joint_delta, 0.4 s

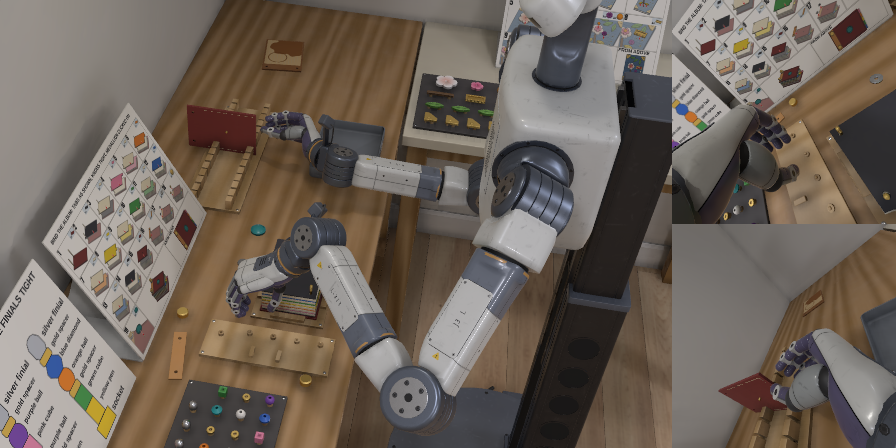R joints 2 3 -4 95 -74 -49 161, 602 -339 98, 99 -10 -14, -10 -99 2, 18, tips 15 31 124, 21 63 125, 4 63 125, -13 64 121, -27 66 109. L joints 26 45 -41 122 24 -82 51, 498 201 96, 0 0 -100, -100 0 0, 31, tips 15 -24 125, 21 -70 126, 4 -70 126, -12 -70 122, -28 -72 110. Torso joints 734. Base. Camera 230 1342 1325, 9 -75 -66, -98 -17 6

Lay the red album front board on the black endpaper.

R529499501462496504510499t500501500m500499500r500499500l500499500 L500500500499500500500499t500500500i500501500m500500500r500500500l500500500 B500500500
